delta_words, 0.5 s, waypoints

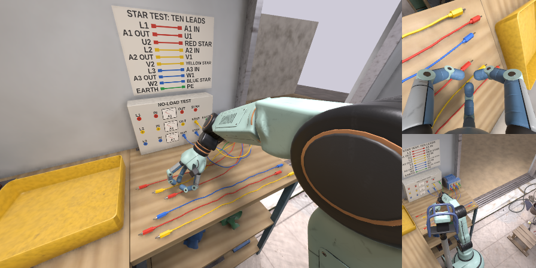R -86 403 324, -55 79 -28, -74 -31 60, 20, tips 0 -18 133, 16 9 132, -15 9 132. Base. Head -24 30. Camera 1307, 0 51 86, 100 0 0

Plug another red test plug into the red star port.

R left 10 down 12 near 6 cw 1 close 1t500499500i500500500m500500500 B500500500 E500500
